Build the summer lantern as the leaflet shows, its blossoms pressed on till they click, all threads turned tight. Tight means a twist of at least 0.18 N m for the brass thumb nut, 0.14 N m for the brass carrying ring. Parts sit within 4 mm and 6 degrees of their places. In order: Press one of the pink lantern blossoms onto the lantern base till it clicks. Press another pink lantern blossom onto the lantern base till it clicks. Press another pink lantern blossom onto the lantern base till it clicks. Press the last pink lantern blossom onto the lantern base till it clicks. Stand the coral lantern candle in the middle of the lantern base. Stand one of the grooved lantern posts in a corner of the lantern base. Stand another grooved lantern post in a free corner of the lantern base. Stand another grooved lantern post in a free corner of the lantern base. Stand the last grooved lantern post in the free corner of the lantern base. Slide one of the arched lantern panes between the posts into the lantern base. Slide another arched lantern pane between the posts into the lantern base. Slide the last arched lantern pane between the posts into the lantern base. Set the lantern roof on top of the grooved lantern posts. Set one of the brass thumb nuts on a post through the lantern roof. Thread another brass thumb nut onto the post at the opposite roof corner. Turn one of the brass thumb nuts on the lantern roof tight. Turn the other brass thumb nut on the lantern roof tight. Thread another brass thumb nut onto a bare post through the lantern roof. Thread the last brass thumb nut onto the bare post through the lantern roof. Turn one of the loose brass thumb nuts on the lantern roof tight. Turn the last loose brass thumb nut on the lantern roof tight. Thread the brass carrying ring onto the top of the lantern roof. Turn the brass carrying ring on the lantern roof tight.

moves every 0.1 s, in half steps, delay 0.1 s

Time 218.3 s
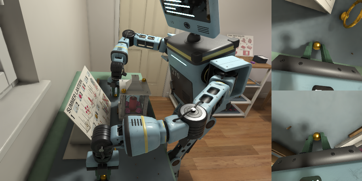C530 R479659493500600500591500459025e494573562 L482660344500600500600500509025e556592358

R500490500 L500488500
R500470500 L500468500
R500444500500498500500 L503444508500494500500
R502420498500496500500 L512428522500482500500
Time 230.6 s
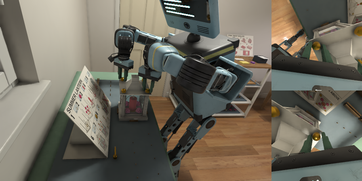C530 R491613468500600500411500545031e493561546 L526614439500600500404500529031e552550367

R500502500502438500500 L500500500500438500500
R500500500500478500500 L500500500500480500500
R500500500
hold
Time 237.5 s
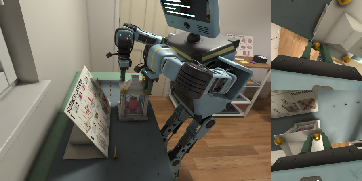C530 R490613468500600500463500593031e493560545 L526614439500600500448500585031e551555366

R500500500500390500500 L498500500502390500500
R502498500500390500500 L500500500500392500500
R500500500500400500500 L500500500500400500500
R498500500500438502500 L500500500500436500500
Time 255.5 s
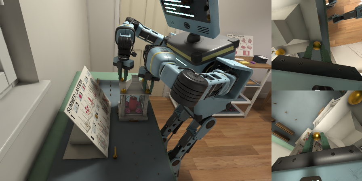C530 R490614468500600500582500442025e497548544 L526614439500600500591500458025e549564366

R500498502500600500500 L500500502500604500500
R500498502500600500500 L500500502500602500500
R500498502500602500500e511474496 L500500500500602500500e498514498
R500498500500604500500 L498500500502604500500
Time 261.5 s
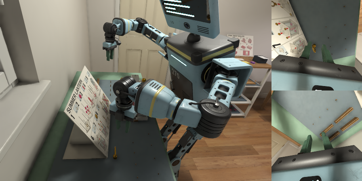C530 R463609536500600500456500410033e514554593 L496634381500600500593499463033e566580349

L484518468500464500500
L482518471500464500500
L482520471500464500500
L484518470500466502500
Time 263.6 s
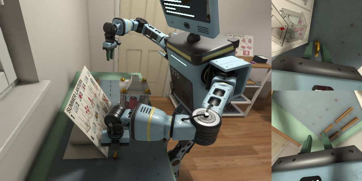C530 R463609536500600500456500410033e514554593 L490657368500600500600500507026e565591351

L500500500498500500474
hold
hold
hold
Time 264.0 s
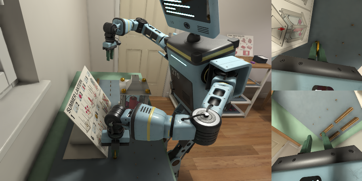C530 R463609536500600500456500410033e514554593 L490657368500600500600500508006e565591351

hold
hold
L500490500
L500470502
L502450512500494500500
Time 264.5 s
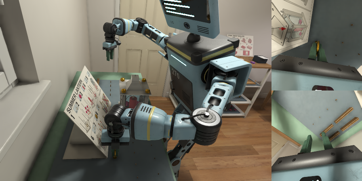C530 R463609536500600500456500410033e514554593 L490656369500600500600500508005e565590351

L508436531500484500500e501468496
L511432549500474500500
L513440561502468498500
L514448565502466498500
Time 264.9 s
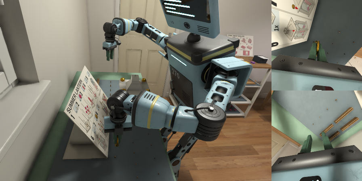C530 R463609536500600500456500410033e514554593 L492642376499600499598501522005e565584350

L514446567500466500500
L514446567500464500500
L514446569500464500500
L516448568502464498500e480472516
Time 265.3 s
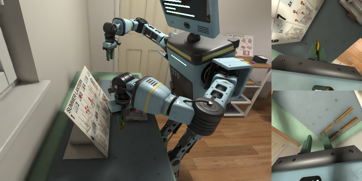C530 R463609536500600500456500410033e514554593 L495630391499600500588501547005e562580352

L514446567502464498500
L514446567500464500500
L516448566500466500500
L514446567500464500500
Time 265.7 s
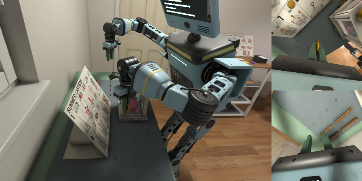C530 R463610536500600500456500410033e514554593 L499617408500600500570500572005e556573357

L514446567500464500500
L514446567500464500500
L514446567500464500500e474458535
L516448566500464500500e476454537
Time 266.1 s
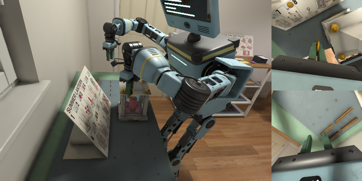C530 R463609536500600500456500410033e514553593 L502606421500600500551501586005e551568362

L516446568502464500500e483438540
L514446569502464500500e485440541
L514444567500464500500e484448546
L514448567500464500500
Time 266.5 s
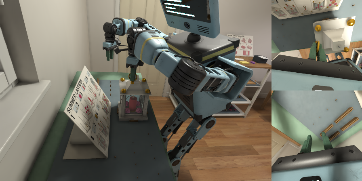C530 R463609536500600500456500410033e514554593 L505594436500600500525500597005e547556371

L514446567500466500500
L516454564500466500500
L515472560500468500500
L510496545502476500500
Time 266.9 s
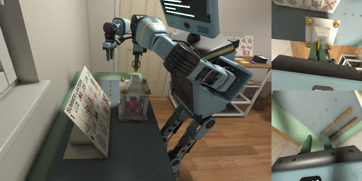C530 R463609536500600500456500410033e514554593 L508584450499600499499501600005e543547382

L504522520502488500500
L498528502
L500514498
L500502500
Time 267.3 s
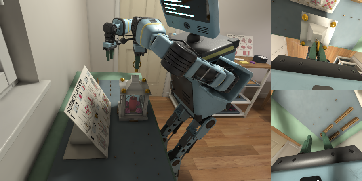C530 R463609536500600500456500410033e514554593 L509587454500600500491500600005e542547386

hold
hold
L498510498500498502500
L495520497501498504500
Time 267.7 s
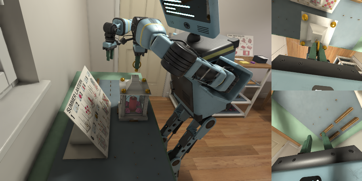C530 R463609536500600500456500410033e514554593 L509588454500600500491500600005e542547386

L495522497
L498518498
L498516500
L500514502
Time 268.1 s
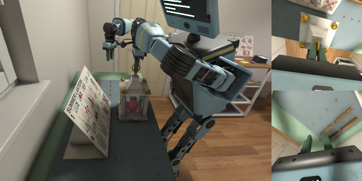C530 R463609536500600500456500410033e514554593 L508592454498600500490500599005e541549385

hold
L500504502
hold
hold
L500502500500514500500e502496500
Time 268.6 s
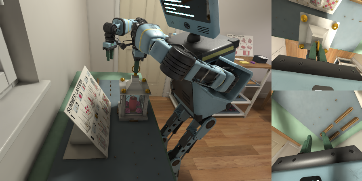C530 R463609536500600500456500410033e514554593 L508593454498600500490500599005e541550385

L500504500500534500500
L500502502498566500500
L500502502498594500500
L500500502498606502500e494518499
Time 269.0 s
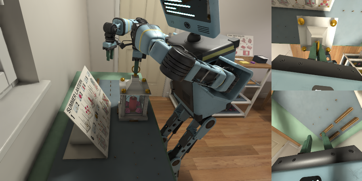C530 R463609536500600500456500410033e514554593 L508594454498600500517500599006e541551384

L500500502496608501500
L500500502496608501500
L500500502496608503500e493514505
L500500502496608503500
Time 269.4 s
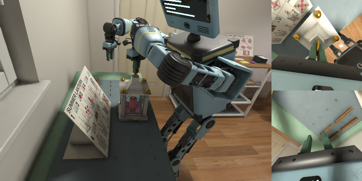C530 R463609536500600500456500410033e514554593 L508594454499600501588501547005e539557384

L500500502496604503500
L500500502496578503500e500496502
L500500502496550503500e506476501
L500500502497538505500
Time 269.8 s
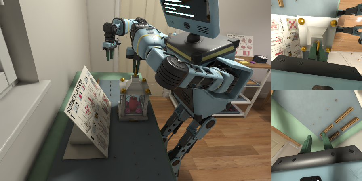C530 R463609536500600500456500410033e514554593 L508594454499600501599501487005e538558385

L500500502497536505500
L500500502497536505500
L500500502497538505500
L500500502497562505500e498502502
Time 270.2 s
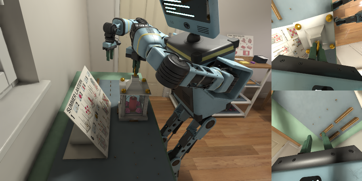C530 R463609536500600500456500410033e514554593 L508594454500600501592501460005e538558385

L500500502497592505500e502494500
L500500502497606505500e504488499
R500500500 L500500502497604505500
L500500502499580504500e498502502
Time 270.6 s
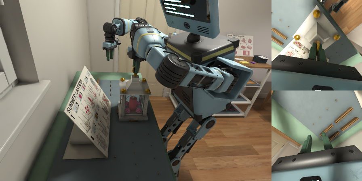C530 R463609536500600500456500410033e514554593 L508594454499600500552501414005e538557385

L502500502498552502500
L502500502498540502500
L502500502498536502500
L502500502498536502500e504492497
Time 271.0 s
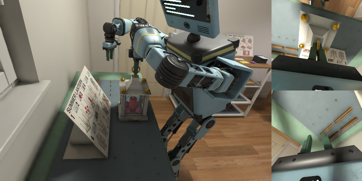C530 R462609536500600500456500410033e514554593 L508594454499600500507500400005e538559385

L502500502498538502500e508480497
L502500502498560502500
L502500502498588502500e498506500
L502500502498604502500
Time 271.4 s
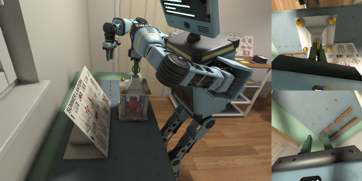C530 R462609536500600500456500410033e514554593 L508594454499600500464500407005e538558385

L502500502498606502500
L502500502498572502500e498506500
hold
L502498500498506502500
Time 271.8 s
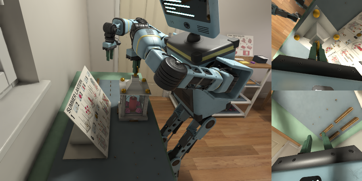C530 R462609536500600500456500410033e514554593 L508594454499600500418499443005e537560385

hold
hold
L500500500498492502540
L500500500498484500540e504482501
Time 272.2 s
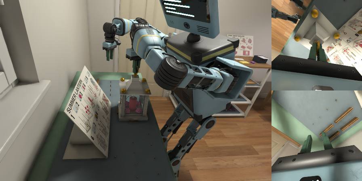C530 R462609536500600500456500410033e514554593 L508594454499600500416499445005e537560385

L500500500500482498540
L500498500500476498529e508476499
L498500498500444500500
L498498500500410500500
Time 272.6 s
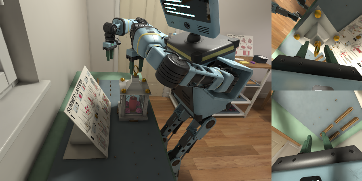C530 R463609536500600500456500410033e514554593 L508594454500600500425500434058e538556385

L500502500500396500500e506480501
L500500500500394502500
L500498500500394500500
L500498500500392500500e510474500
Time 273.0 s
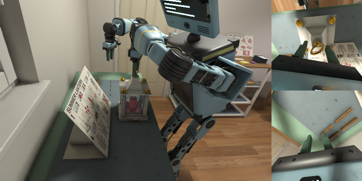C530 R462609536500600500456500410033e514554593 L508594454500600500488500401058e540552385

L500500500500394500500
L500500500500394500500
L500500500500394500500e509476503
L500500500500394500500
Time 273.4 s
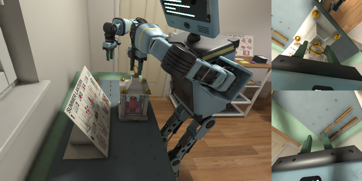C530 R463609536500600500456500410033e514554593 L508594454500600500564500423058e542548385

L500500500500396500500
L500500500500396500500
L500500500500396500500
L500500500500394500500e513472506
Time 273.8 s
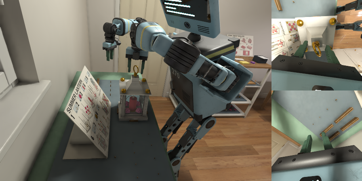C530 R463609536500600500456500410033e514553593 L508594454500600500600500492058e544543386

L500500500500394500500
L500498502500394500500
L500498502500394500500e516466511
L500500500500392500500
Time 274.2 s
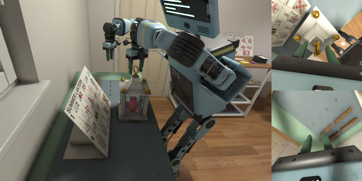C530 R463609536500600500456500410033e514554593 L508594454500600500575500566058e546537387

L500500500500392500500
L500502500500394500500e517470513
L500500500500394500500
L502498500500394500500e520466519
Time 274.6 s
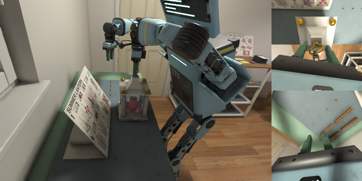C530 R462609536500600500456500410033e514554593 L508594454500600500503500600058e550530390

L500498500500394500500
L500500502500394500500e520468523
L500500502500392500500
L500500500500394502500
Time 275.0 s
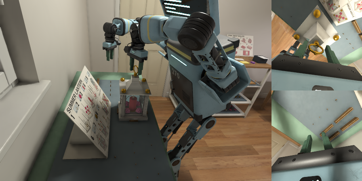C530 R463609536500600500456500410033e514554593 L508594454500600500430501571058e554523394

L500500500500396502500
L500500500500400500500
L500498500500434500500
L500500500500474500500
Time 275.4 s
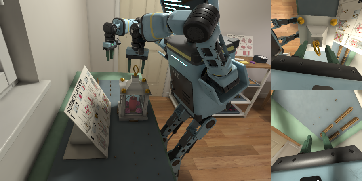C530 R463609536500600500456500410033e514554593 L508594454500600500400500500058e558517399

hold
hold
L500500500500502500460
L500500500500502500460
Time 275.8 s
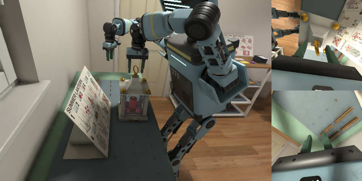C530 R463609536500600500456500410033e514554593 L508594454500600500401500488058e559516400

L500500500500500500460
L500500500500500500460
L500500500500500500473
hold
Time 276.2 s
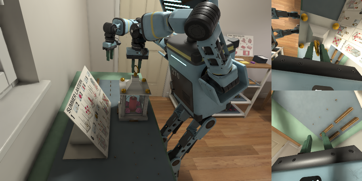C530 R462609536500600500456500410033e514554593 L508594454500600500401500489013e559517400

hold
hold
L500500500500502500500
L500500500500538500500e477530472
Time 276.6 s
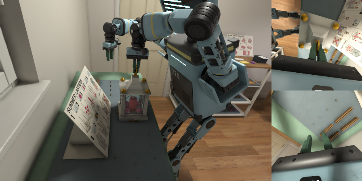C530 R463609536500600500456500410033e514554593 L508594454500600500401500489005e559517400

L500500500500582500500e460556448
L500500500500604500500
L498500498500608500500
L498500498500610500500e480536479
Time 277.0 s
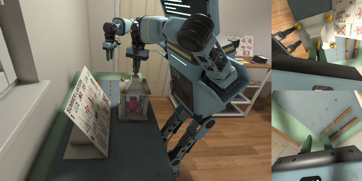C530 R463609536500600500456500410033e514553593 L508594454500600500412500548005e553525393

L496500499500608500500
L496500501500584500500
L496500501500556500500
L496500501500540500500e495508497
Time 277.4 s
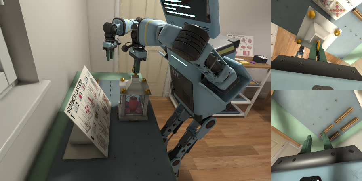C530 R463609536500600500456500410033e514554593 L509594454500600500463500593005e549532388

L496500501500536500500
L494500501500536500500
L494500501500538500500
L494500501500562500500e493512497
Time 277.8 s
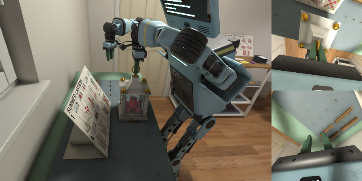C530 R463609536500600500456500410033e514554593 L509594454500600500491500600005e548535387

L494500501500590500500
L496500503500604500500
L494500503500610500500e485528497
L494498503500608500500e490518500
